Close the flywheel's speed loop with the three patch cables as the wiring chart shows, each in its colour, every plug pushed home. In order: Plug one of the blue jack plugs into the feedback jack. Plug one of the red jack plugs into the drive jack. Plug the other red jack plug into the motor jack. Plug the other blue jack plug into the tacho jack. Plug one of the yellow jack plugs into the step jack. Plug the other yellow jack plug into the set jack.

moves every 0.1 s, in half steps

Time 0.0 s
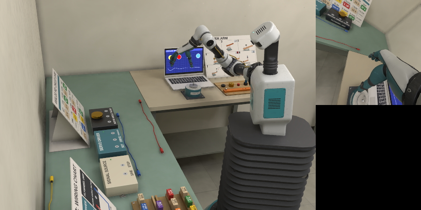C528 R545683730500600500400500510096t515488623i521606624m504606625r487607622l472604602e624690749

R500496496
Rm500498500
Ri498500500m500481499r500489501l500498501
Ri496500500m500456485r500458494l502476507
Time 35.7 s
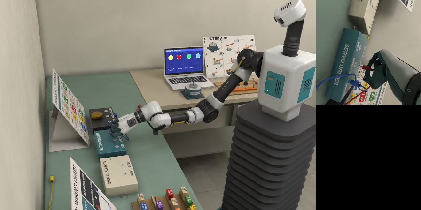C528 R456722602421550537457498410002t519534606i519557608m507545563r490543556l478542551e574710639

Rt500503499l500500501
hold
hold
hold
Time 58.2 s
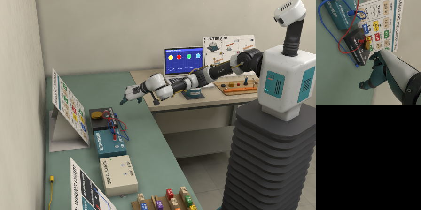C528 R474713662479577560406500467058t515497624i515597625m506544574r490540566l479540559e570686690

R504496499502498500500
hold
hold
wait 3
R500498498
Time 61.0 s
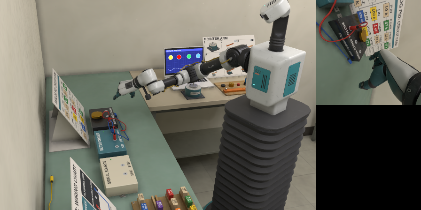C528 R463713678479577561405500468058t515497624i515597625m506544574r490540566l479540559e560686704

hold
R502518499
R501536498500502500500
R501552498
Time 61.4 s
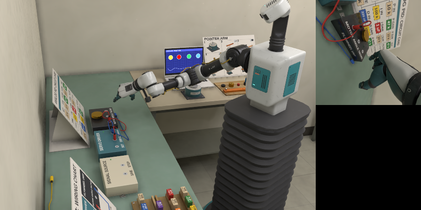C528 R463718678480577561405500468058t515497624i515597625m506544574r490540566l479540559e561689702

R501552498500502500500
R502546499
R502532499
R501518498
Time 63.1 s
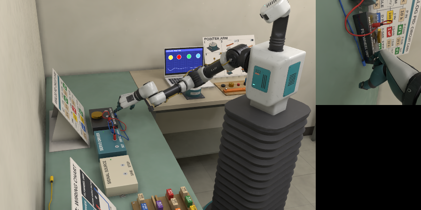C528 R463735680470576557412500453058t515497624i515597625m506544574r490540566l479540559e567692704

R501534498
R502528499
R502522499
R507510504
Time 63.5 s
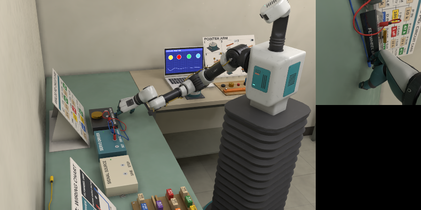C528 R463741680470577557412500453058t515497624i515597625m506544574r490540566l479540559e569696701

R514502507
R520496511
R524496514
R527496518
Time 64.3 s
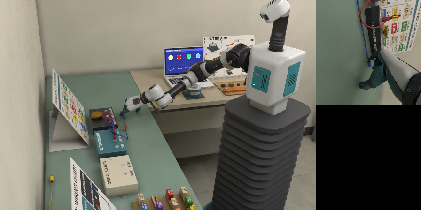C528 R471741686469576557412500453058t515497624i515597625m506544574r490540566l479540559e572686713

R527496516
R522496513
R517498510
hold
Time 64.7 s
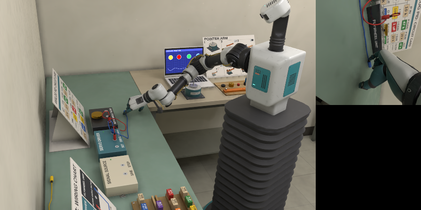C528 R475741689469576557412500453058t515497624i515597625m506544574r490540566l479540559e571677719

R504496501
hold
hold
hold
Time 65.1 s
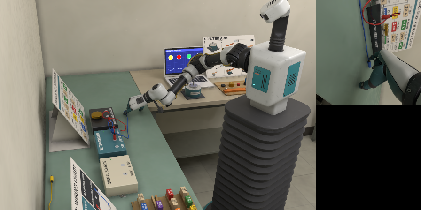C528 R475741689470577557412500453058t515497624i515597625m506544574r490540566l479540559e571676719

hold
R502492499t500508499i500490496
R502486499t500513493i500487491
R502480499t500514486i501486483
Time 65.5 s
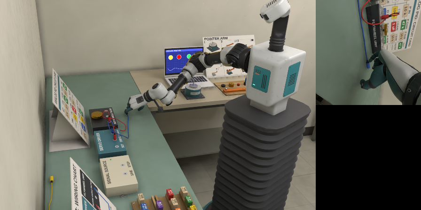C528 R475740689470576557412500453041t515508620i515584618m506544574r490540566l479540559e570673720

R499478498500502500500t501511485i502489487
R493478498502504501500t501510489i501490492
R489482497507506502500t501512495i501490498
R484490500509508504500t501507498i501495500
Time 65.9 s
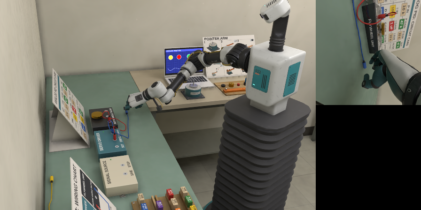C528 R474737689470575560410500455020t516522607i517570608m506544574r490540566l479540559e568671720

R483496498509508504500i501495500
R481500497509508504500
R480502495509508504500i500498500
R479502497510508506500t500502500
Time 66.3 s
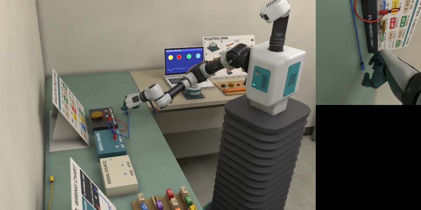C528 R470737689473570566408501461016t517524606i518567608m506544574r490540566l479540559e571688712

R481502497510508506500t500503500
R481502499512508505500t500501499i500497499
R481500497511508503500t500501500i500499500
R482500496509508504500t500501500i500501500
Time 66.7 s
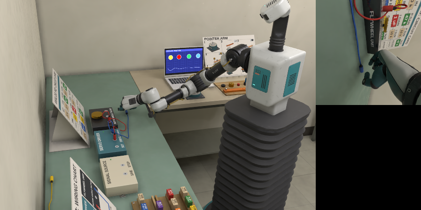C528 R466738689475565572406501466014t517526606i517566608m506544574r490540566l479540559e571697702

R484500496507506504500i500501500
R489500499505504503500
R494498500504502501500
R496496499502502501500
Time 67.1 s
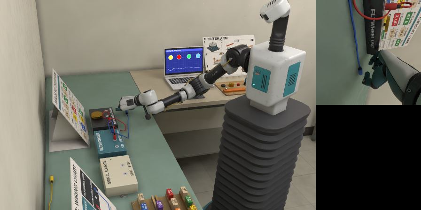C528 R463738689476562575405501469013t517527606i518567607m506544574r490540566l479540559e570701696

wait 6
R500496500
hold
hold
R502496499
hold
hold
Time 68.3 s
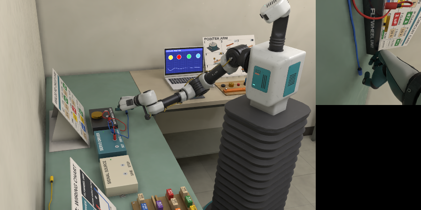C528 R463738689476562575405500469013t517527606i518567607m506544574r490540566l479540559e569701695

R514502507502516501500
R524506512502530501500
R519510510500526500500
R509512502
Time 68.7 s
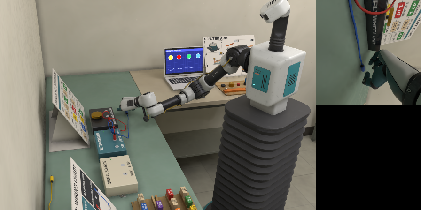C528 R466740691486561578402500482013t517527606i518567607m506544574r490540566l479540559e569704691

R502516499
R502520499
R502514499
R502508499
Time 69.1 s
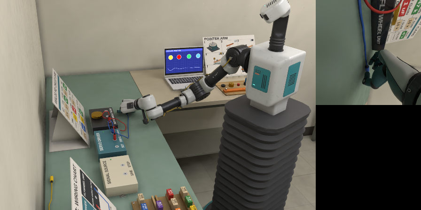C528 R466744691487562578401500483013t517527606i518567607m506544574r490540566l479540559e570705689

hold
R502500499
hold
hold
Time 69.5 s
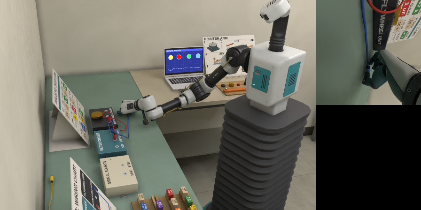C528 R466744691487562578401500483013t517527606i518567607m506544574r490540566l479540559e570705689

hold
Rt500505500i500495500
hold
Ri500495500
Ri501495500
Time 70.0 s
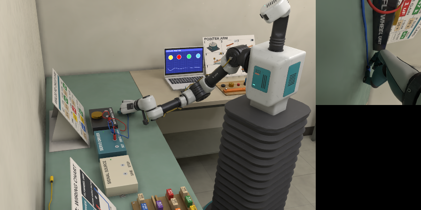C528 R466744691487562578401500483006t517532606i518562608m506544574r490540566l479540559e570705689

Ri501495500
Rt501502500i501495500
Rt501503500i499500500
Rt500501499i500498499
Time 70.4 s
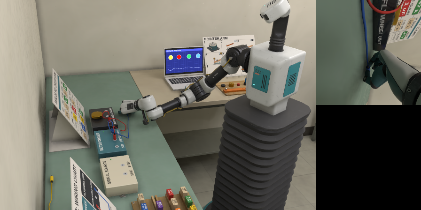C528 R466744691487562578401500483003t517533607i518559608m506544574r490540566l479540559e570705689

R502498499t501504498i501495497m500500498r500500498l500500498
Rt500505497i501493496m500500497r500500497
Rt500502499i500496498m500500497r500500497l500500497
Rm500500497r500500497
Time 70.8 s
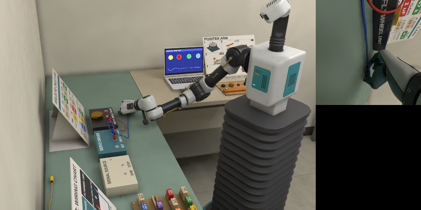C528 R466744691487562578401500483003t517533606i518558608m506544571r490540563l479540556e570705689

Rm500500497r500500497l501501498
Ri501496498m500500497r500500497l501501498
hold
R502492499m500500497r500501497l500500498
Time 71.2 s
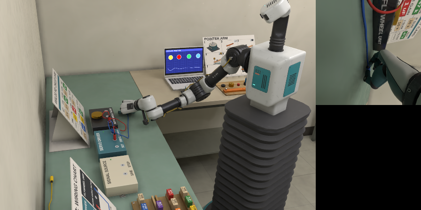C528 R466744691487562578401500483003t517533606i519558608m506544567r490540560l479541554e570705689

R501466498
R499436496498500501500m500500497l500501498
R486410485484502500500m500501498r499501499
R475406474465504499500l500501499
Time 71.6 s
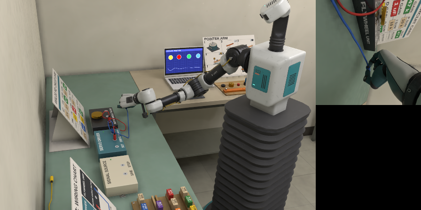C528 R465733689487567573401499484003t517533606i519558608m506544564r490541557l479541552e568701693

R464418464452506498500t500502498r500501499
R464440464447506495500r500501499
R469458469445506496500
R475466476445506496500t500503498i501495497
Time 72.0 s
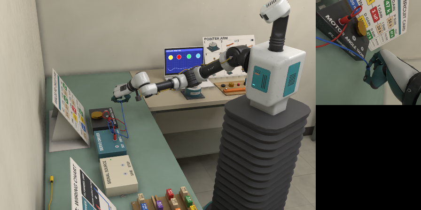C528 R458723682492589546401497489003t518534606i519558608m506545564r490542556l478542551e558690698

R479472483443506496500t500504498i501494497m500500499
R482476488444506498500t500505497r500501499
R485480491446506498500t500506497i501493496
R490482492445506496500t500507496i501492495
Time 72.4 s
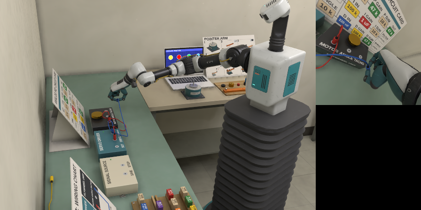C528 R454720678495599511400496494003t517534606i518558608m506545563r490543556l478542551e555675708

R490484494443506496500i502491495
R490486494443506496500t501509496i502490495
R491488496443506496500
R489490497446506498500
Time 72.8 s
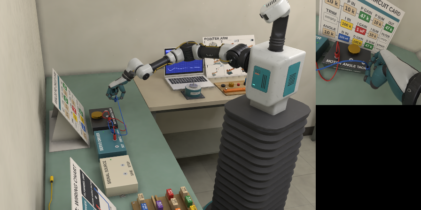C528 R452718676498596473400497500003t517534606i519558608m506545563r490543556l478542551e554656715

R485492498446508498500
R480498495448506497500t501508496i502491496l500500499
R473506491460504498500t501505497i501494497
R465512484471502499500t500504498i500495498
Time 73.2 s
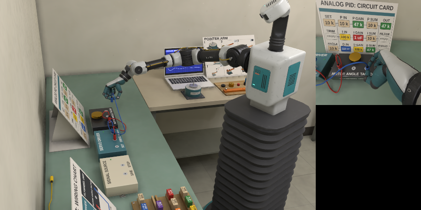C528 R446718674497583445400499504002t517534606i519557608m506545563r490543556l478542551e553663712

R464518482481502499500l500500501
R467520484i501495497m500500501r500500501
R474522486t501504498
R487516491t501505497i501494496
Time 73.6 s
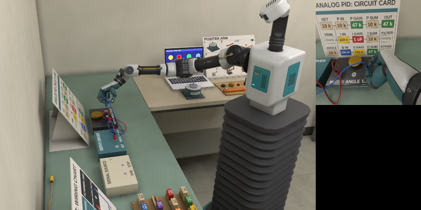C528 R439722671498579439400500504003t517534607i519557608m506545564r490543557l478542552e547675698

R499510496t501504498i501495497
R504502501
hold
hold
R504496499
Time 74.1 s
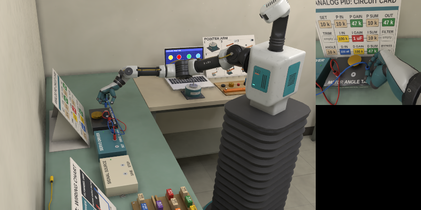C528 R439724671497580440400500505003t517534607i519557608m506545564r490543557l478542552e546677695

R504496499
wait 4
R508494498
hold
hold
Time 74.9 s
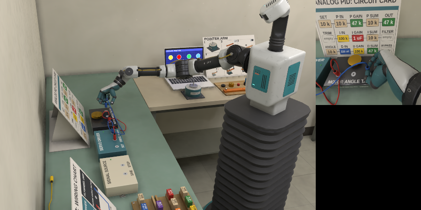C528 R440724671497580440400500505003t517534607i519557608m506545564r490543557l478542552e546677696

hold
R504500501494500500500
R504504501490500501500
R504506501488500501500
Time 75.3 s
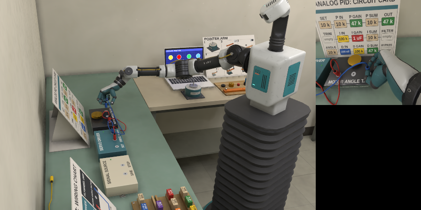C528 R440725671497578437400501505003t517534607i519557608m506545564r490543557l478542552e546677695

R504504501490500501500
R506504500
R506504498
R506506498
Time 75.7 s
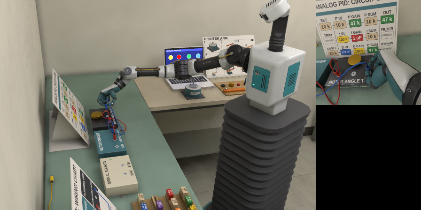C528 R440726671497575433400501505003t517534607i519557608m506545564r490543557l478542552e545677694

R504506499
R504504499
hold
hold
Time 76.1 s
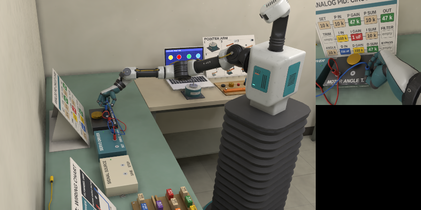C528 R439728672497575433400500505003t518533607i519557608m506545564r490543557l478542552e544677692

Rt500505497l501500500
Rt500506497i501494497m500500499
R506498498t501510494i502489494m501500500
R506502498t502516491i503484490m500500501
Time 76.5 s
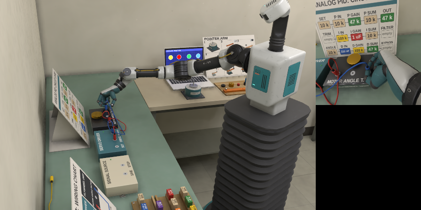C528 R439728672497575433400501505002t517534606i519558608m506545563r490543557l478542552e544677692

R506506498t502520488i503481487m500500501
R505508497i503481487m500500499
R506510498i504480486r500500499
R506510498t503521487l500500499
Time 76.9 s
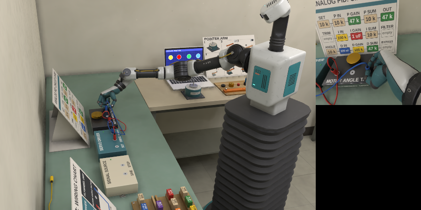C528 R439729672497575433400500505002t517534606i519557608m507545563r490543557l478542552e544677691

R508512498
R508516498
R508518498
R508520498
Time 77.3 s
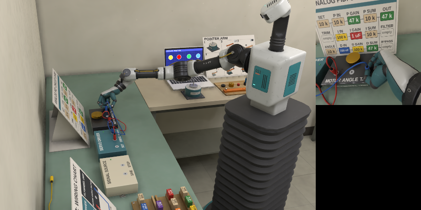C528 R439730672497574433400500505002t519534606i518557608m507545563r490543556l478542551e543677690

R507520496
R509520496
R509520494t500521487i504481488
hold
